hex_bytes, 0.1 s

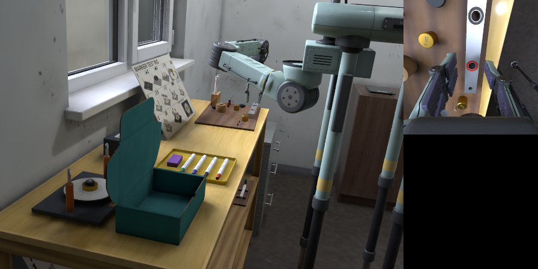R 279 438 1898, 0 100 -1, 98 0 -18, 44. Base. Camera 521, 2 32 95, 100 -7 0

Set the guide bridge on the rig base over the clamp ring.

82F81D8167EE7FC83EA1B800800800
